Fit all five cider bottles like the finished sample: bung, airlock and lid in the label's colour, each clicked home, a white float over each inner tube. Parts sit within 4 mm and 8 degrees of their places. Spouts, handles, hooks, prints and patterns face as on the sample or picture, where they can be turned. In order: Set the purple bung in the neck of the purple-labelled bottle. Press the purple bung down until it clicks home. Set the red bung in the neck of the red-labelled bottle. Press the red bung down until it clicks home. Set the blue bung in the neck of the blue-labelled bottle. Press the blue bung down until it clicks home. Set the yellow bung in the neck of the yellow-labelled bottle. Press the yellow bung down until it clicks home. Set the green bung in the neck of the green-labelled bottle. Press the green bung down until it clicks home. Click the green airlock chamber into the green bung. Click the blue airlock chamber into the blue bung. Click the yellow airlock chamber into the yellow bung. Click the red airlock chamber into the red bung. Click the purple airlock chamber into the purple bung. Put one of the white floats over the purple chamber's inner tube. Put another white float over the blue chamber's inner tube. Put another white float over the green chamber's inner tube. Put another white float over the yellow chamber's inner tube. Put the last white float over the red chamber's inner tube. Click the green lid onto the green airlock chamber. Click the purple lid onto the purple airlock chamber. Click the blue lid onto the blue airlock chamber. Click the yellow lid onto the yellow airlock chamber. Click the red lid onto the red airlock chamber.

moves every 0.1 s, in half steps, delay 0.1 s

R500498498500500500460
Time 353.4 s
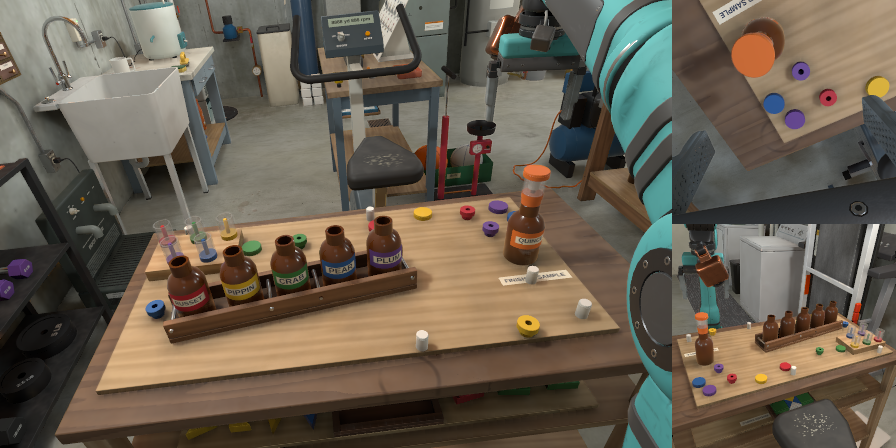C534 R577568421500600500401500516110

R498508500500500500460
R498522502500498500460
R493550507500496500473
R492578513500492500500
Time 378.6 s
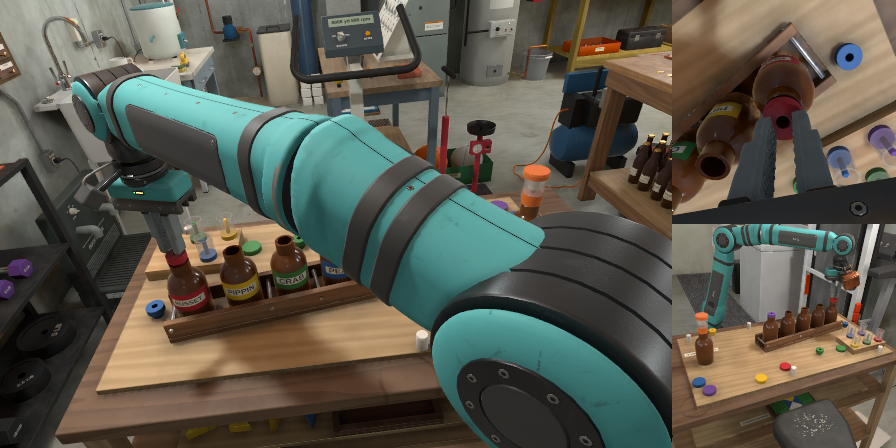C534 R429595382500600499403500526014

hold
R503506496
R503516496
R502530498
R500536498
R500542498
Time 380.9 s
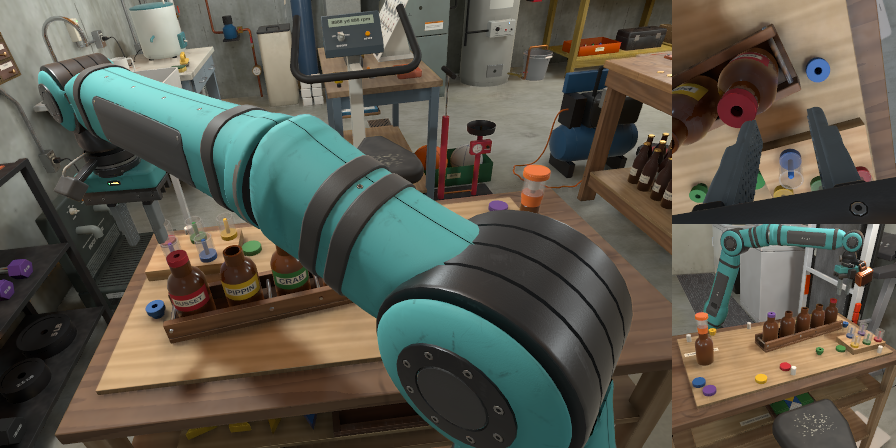C534 R417592384500600500400500495046

R463590506500408502500
R477602502500406502500
R486608502500408500500
R490602500500420500500
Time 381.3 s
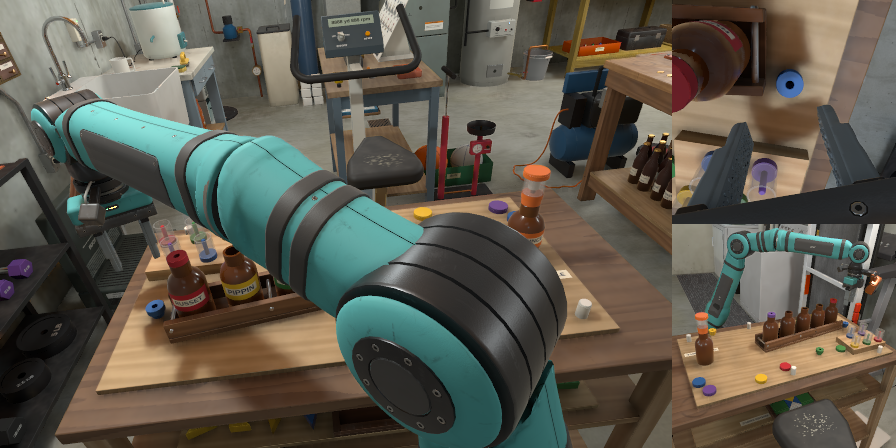C534 R409604386500600500415500447049

R494588499500434500500
R498566498500454502500
R502546498500470502500
R503524496
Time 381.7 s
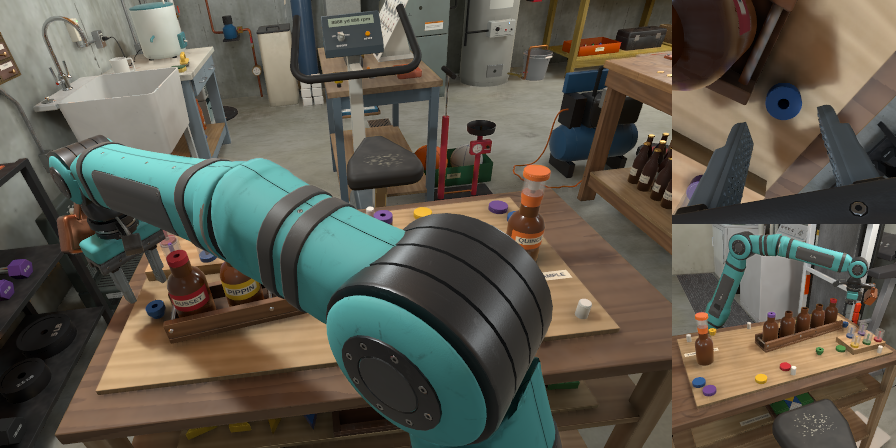C534 R408620386500600500442500418049

R502510498
hold
hold
hold
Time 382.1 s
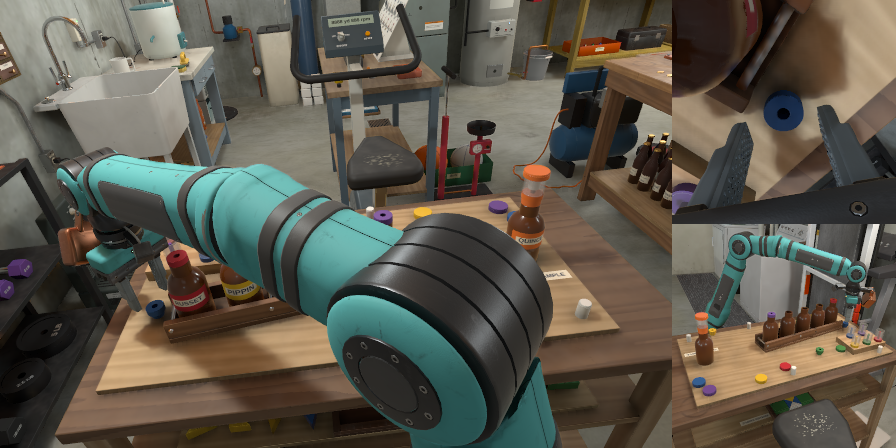C534 R408624386500600499448499415049

R502508498502500500500
R503518496
R503530496
R500532498
R500528498
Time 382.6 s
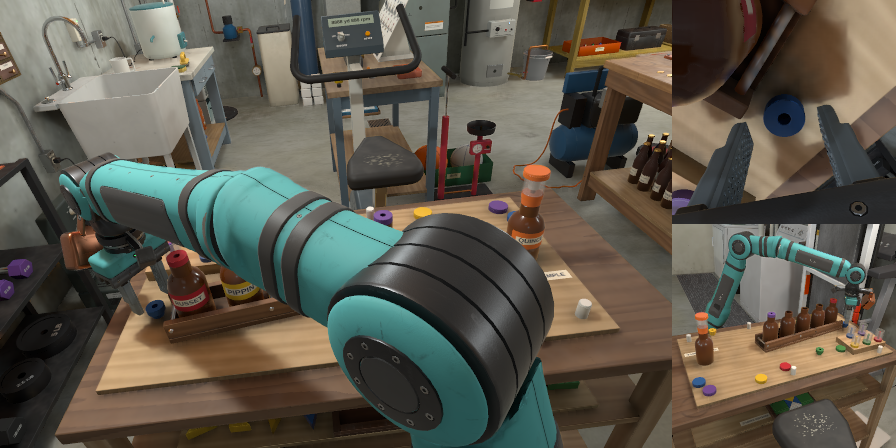C534 R408627386500600500448500415049

R500520498
hold
hold
R502498498
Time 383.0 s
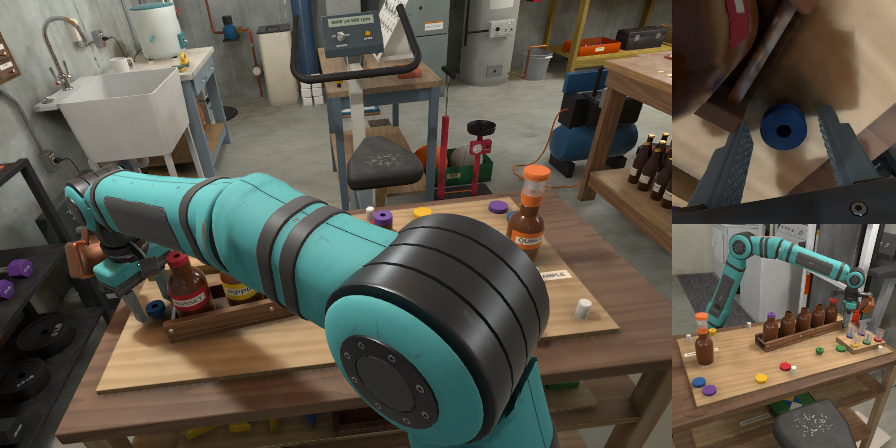C534 R408630386500600500448500415049

R502498498500500500460
R502498498500500500460
R502496498500500500466
hold
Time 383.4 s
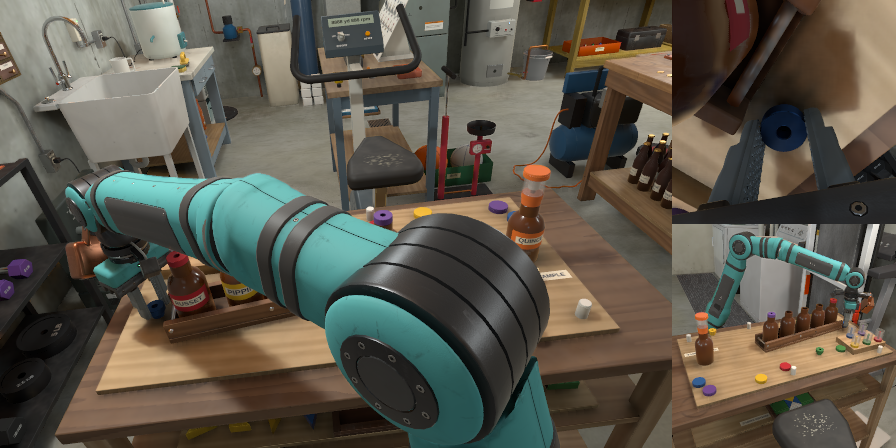C534 R408631386500600500448500415030

hold
R500486498
R500472498
R500452498
R502432498
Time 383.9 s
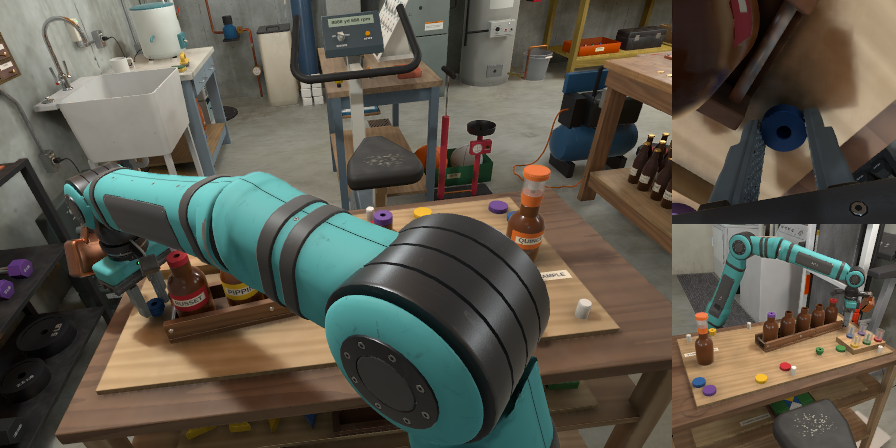C534 R408629386500600500448500415030

R505408497
R509384497500502500500
R518368499500504500500
R530360501
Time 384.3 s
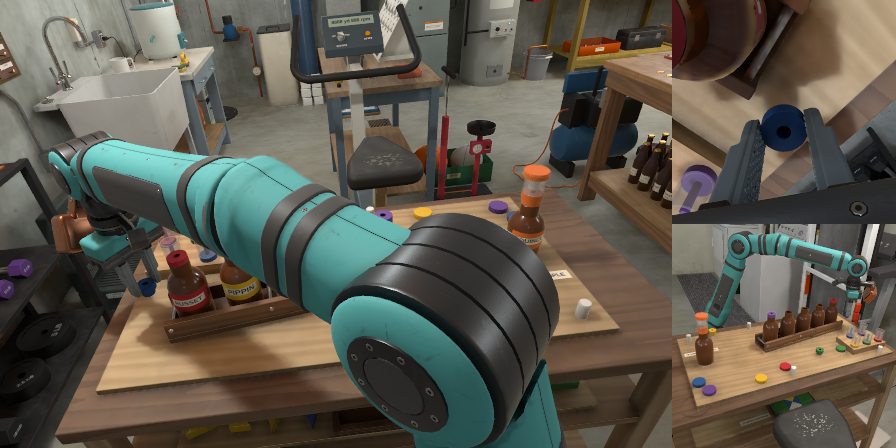C534 R408614386500600500447500415030

R548364504500504500500
R566372505500504500500
R588386506500506498500
R608402509500506498500
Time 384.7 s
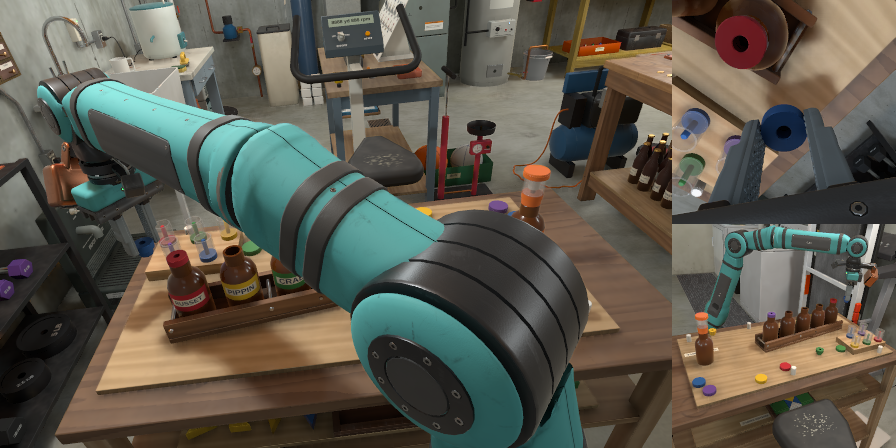C534 R416593387499600500445500416030

R622424512500506498500
R632444513500506500500
R640464512
R644476513500504500500
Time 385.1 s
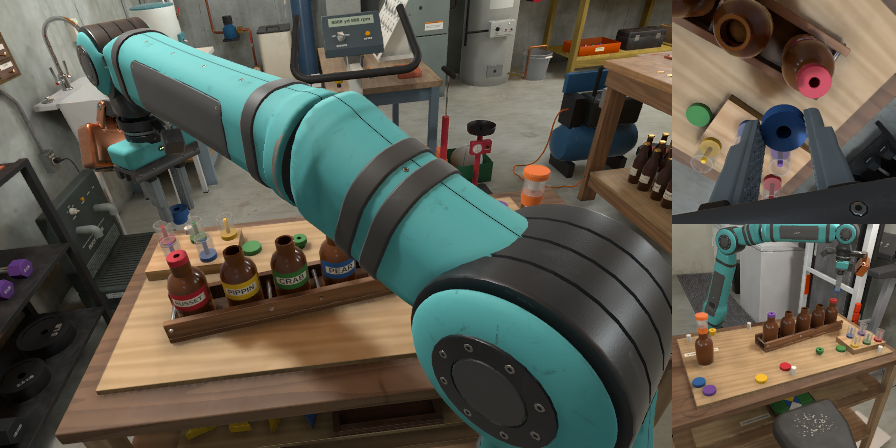C534 R434582389500600500443500418030

R646488513500504498500
R646494513500506498500
R646500513
R646502513502506500500
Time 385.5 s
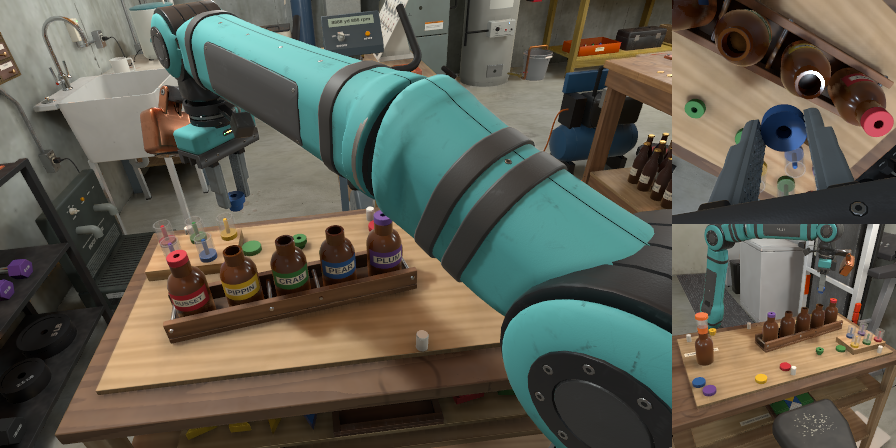C534 R457580392500600500441500420030

R644508513
R640512510502504500500
R624520510500504498500
R604524509
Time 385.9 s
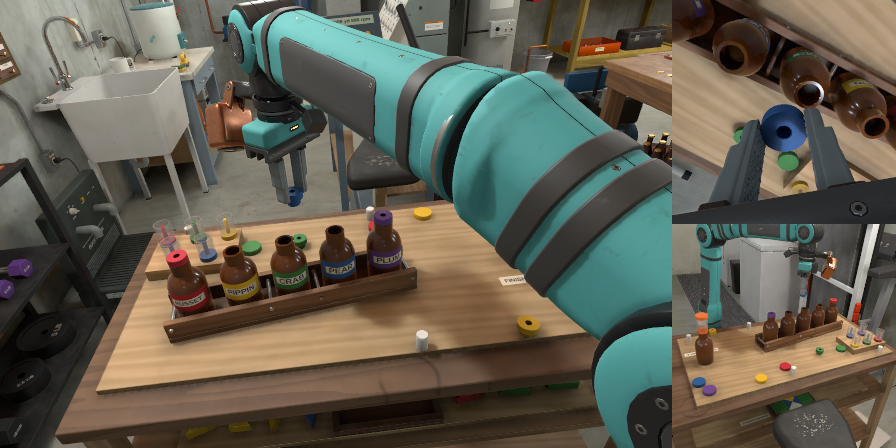C534 R480582394499600500439500421030

R574528506
R546528501
R524520500
hold
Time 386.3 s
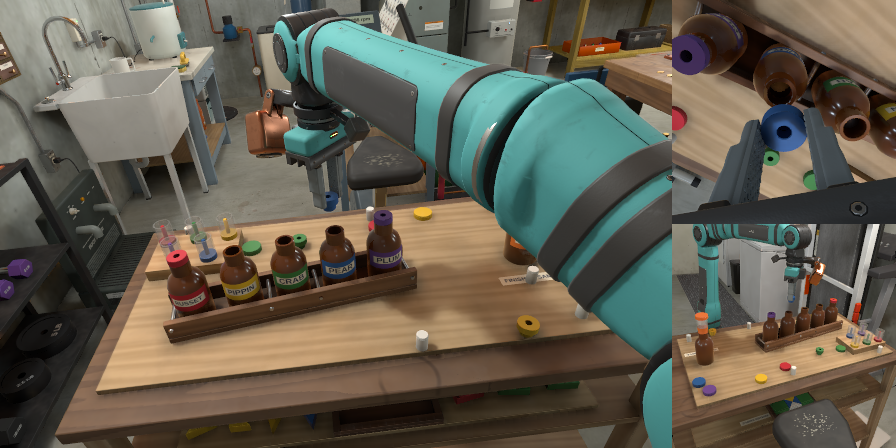C534 R491586395500600500438500422030

hold
hold
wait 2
R500510498
R500524498
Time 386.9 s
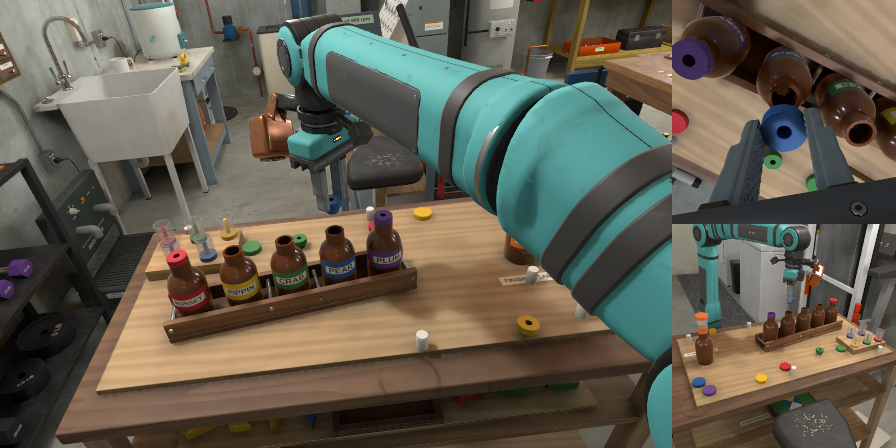C534 R492587396500600500438500422030

R502542498
R503550496500502500500
R503546496500508502500
R503534496500518502500
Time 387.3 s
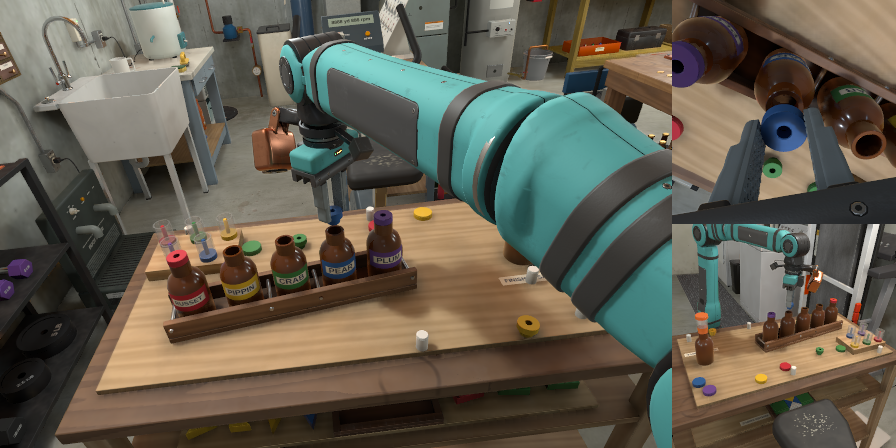C534 R492595396500600500437500422030

R500520498502530500500
R502510498502542500500
R500504498502548500500
R500504498500552500500
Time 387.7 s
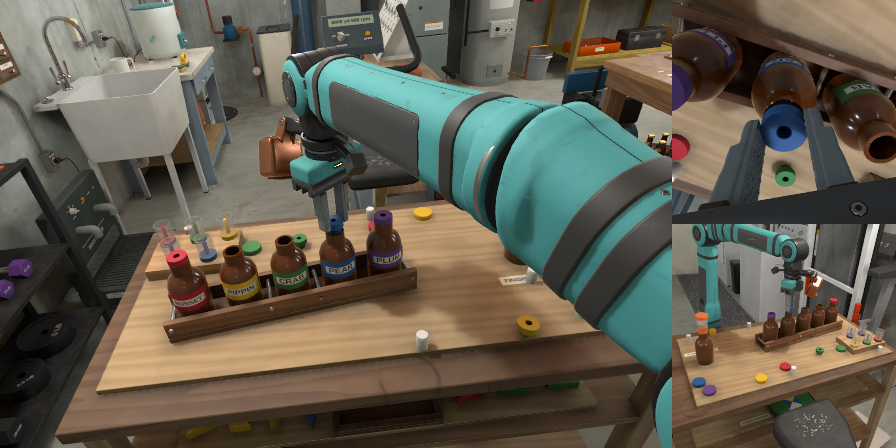C534 R492598396500600500425500433030

R500504498500552500500
R502506498500552500500
R502508498500552500500
R502510498500552500500
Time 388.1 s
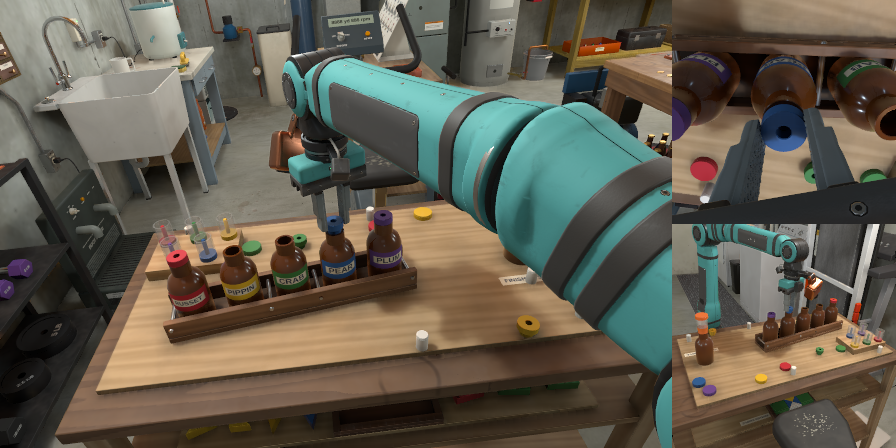C534 R492598396500600500410500457030

R502512498500554500500
R502512498500550500500
R502510498500538500500
hold
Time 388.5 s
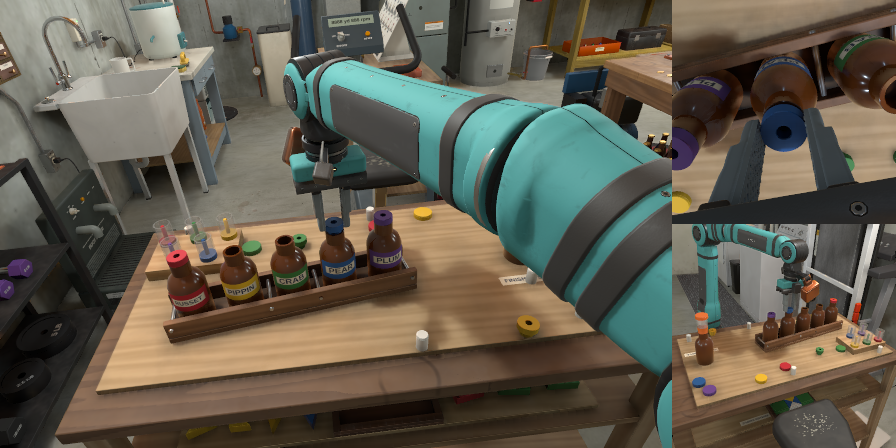C534 R492599396500600501401500484030

hold
hold
hold
R502504498
R502498498500500498510
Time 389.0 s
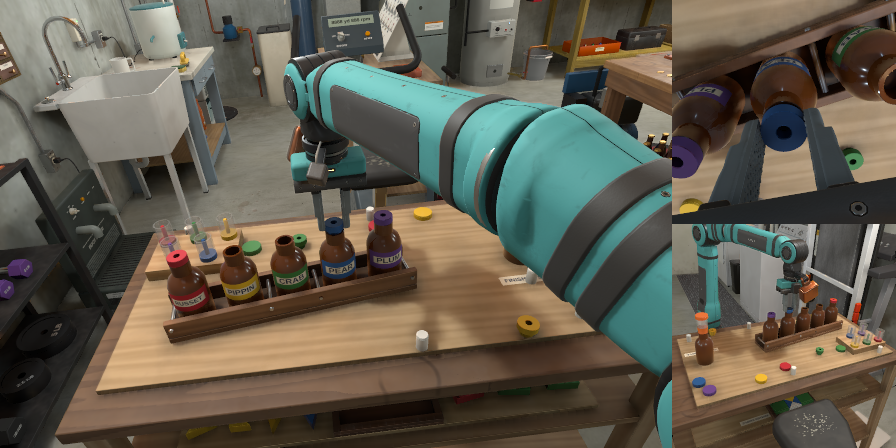C534 R492599396500600500401500490030

hold
R501492496500500500500
R501478496
R501468496
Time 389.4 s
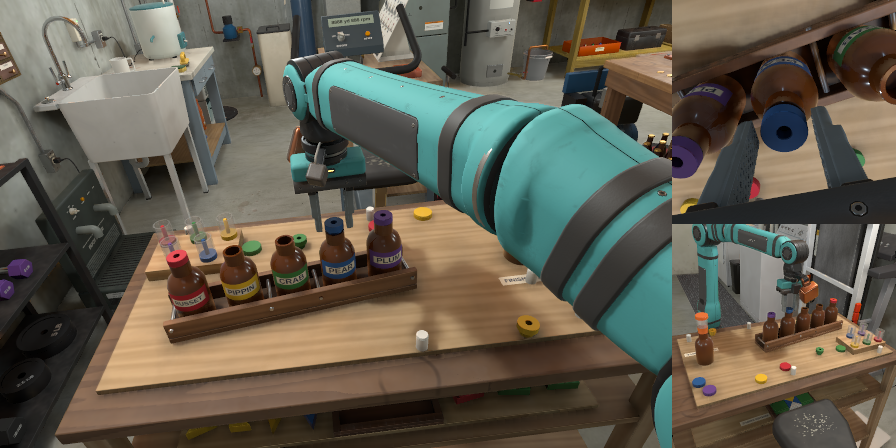C534 R492599396500600500401500490040

R502470498
hold
hold
hold
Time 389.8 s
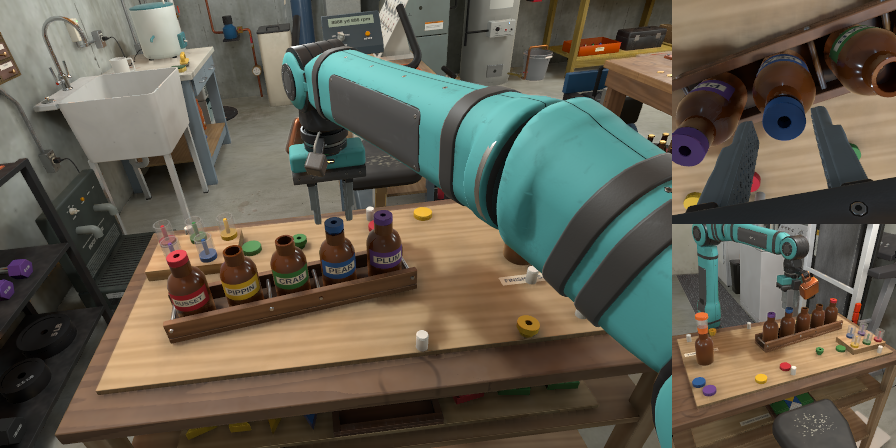C534 R492595396500600500401500490040

R501496496500500500474
hold
hold
hold
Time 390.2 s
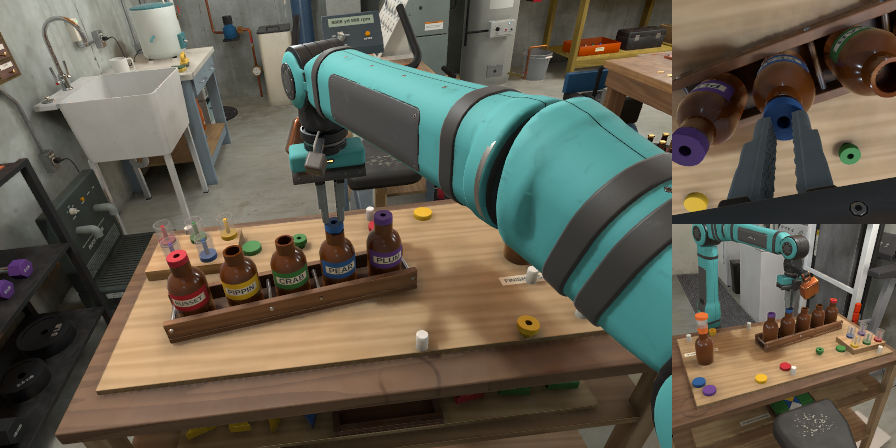C534 R492595396500600500401500490014

R502500498
R502508498
R502518498
R502526498
R500532498
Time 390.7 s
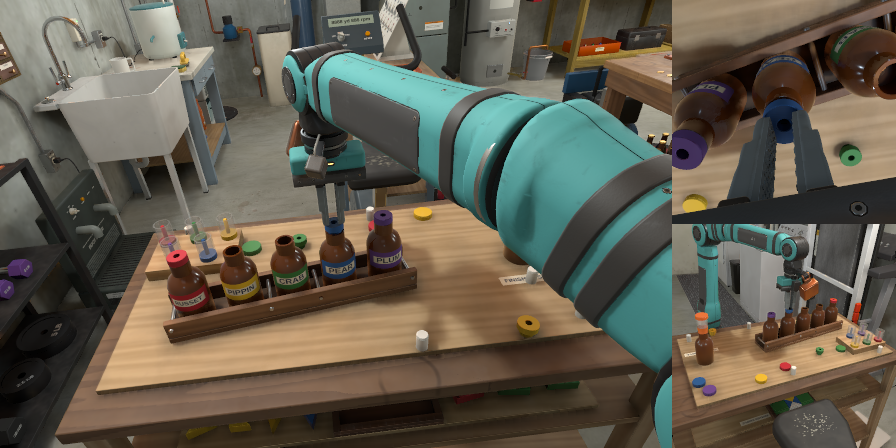C534 R492596396500600500401500490014

R500538498
R500544498
hold
R500498500502500500500
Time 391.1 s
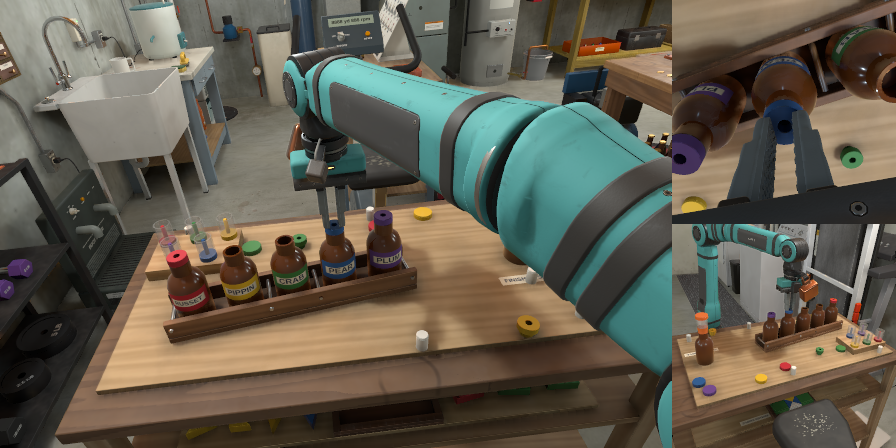C534 R492598396500600500401500490014

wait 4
R500486498
R503476496
R515464492
R533464483500498500500
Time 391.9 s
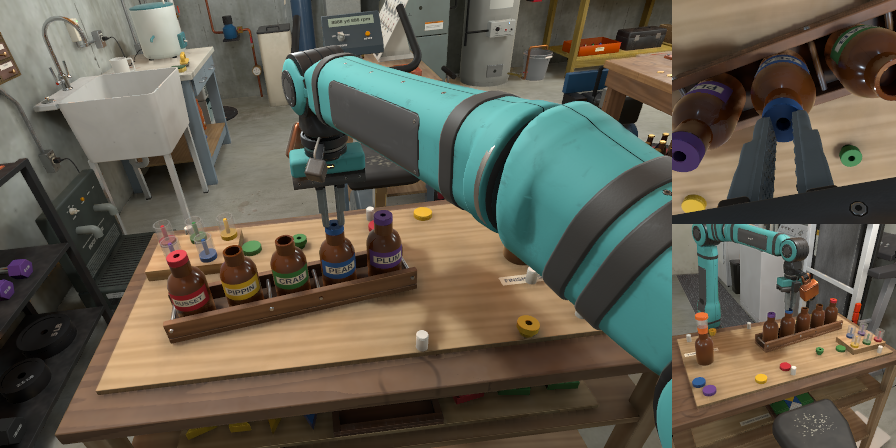C534 R492596396500600501401500490014

R564474470
R590490458500496500535
R612508449500494500500
R622518445500494500500
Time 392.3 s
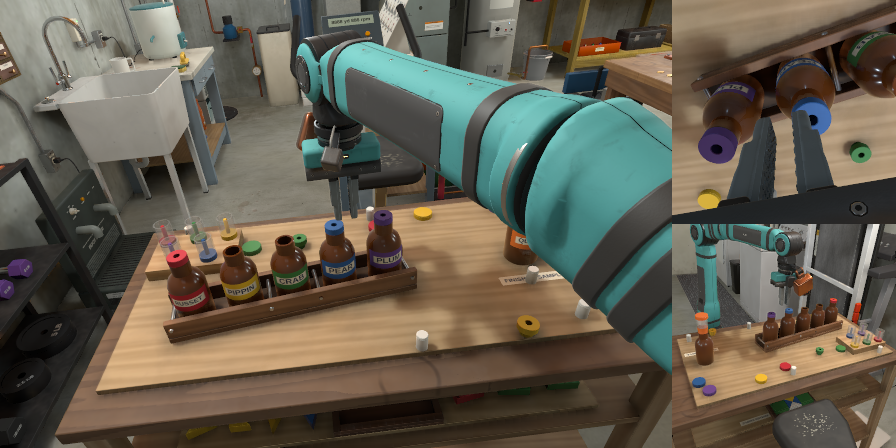C534 R499592392500600501401500489016

R625528443500494500500
R625534443500494500500
R623536441500492500500
R623538443500492500500
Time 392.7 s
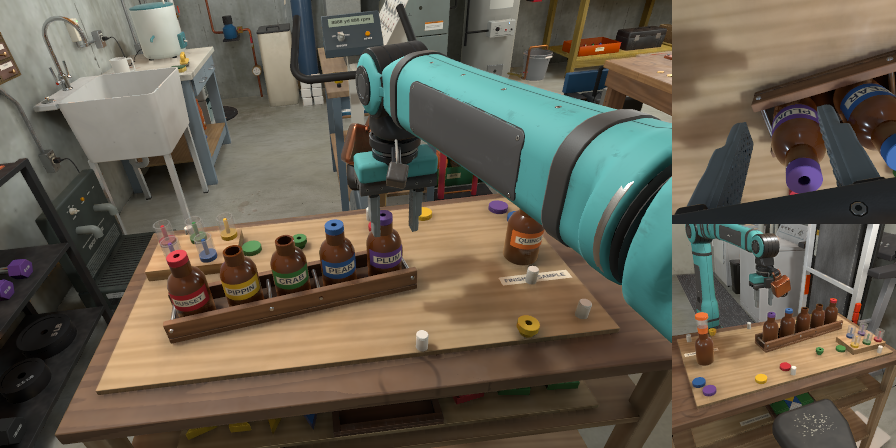C534 R519596384499600501401499486049

R623540443500492498500
R622544445498492498500
R620548444
R618552446498494498500
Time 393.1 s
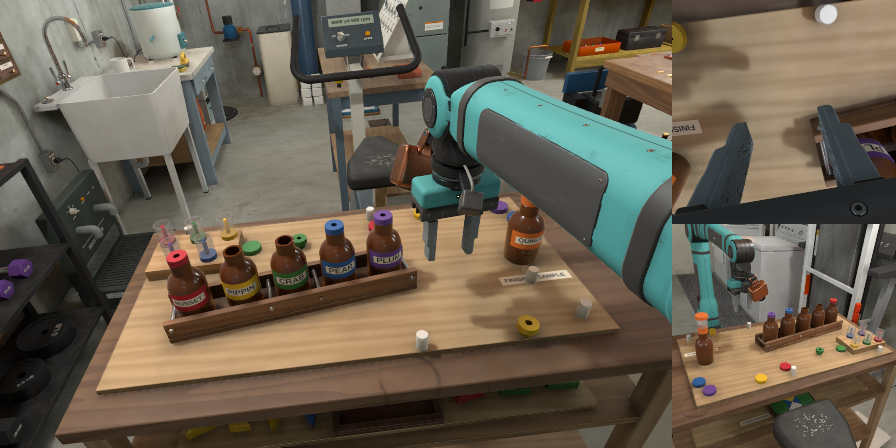C534 R538603375499600501402499481049

R614558447500494498500
R605562450500494498500
R588564457500494498500
R568564468
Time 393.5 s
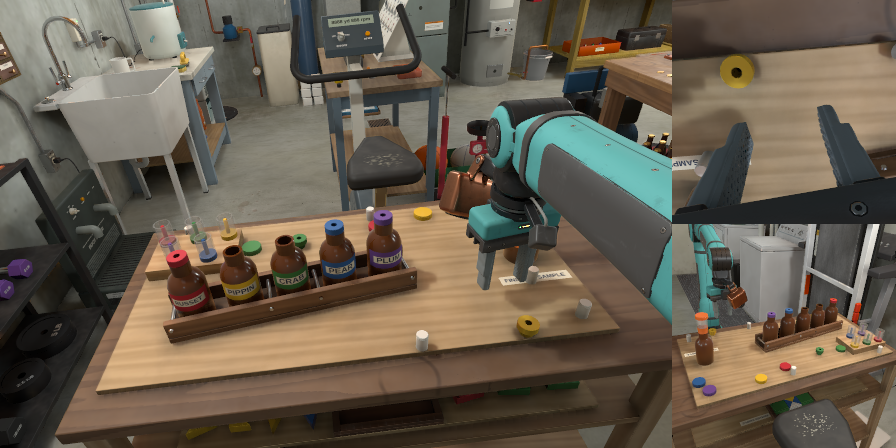C534 R556612367499600500402499478049

R544554479
R524544488500498498500
R511526494
hold
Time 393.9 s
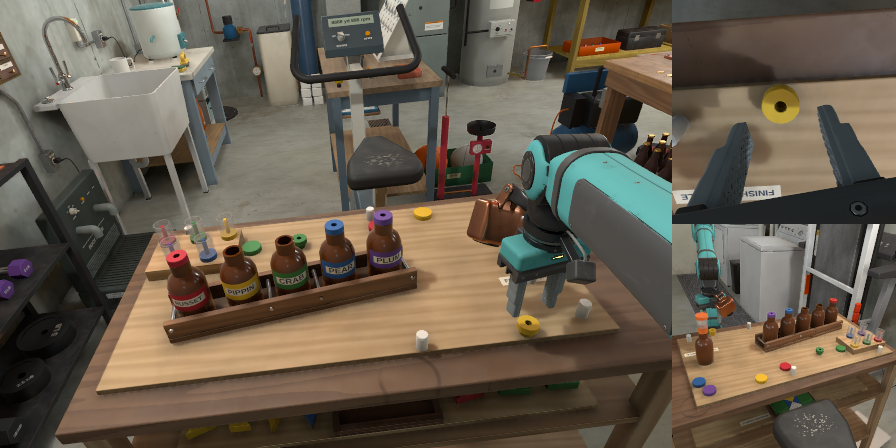C534 R565622363499600500403499476049

hold
hold
hold
R498510498
R498522498
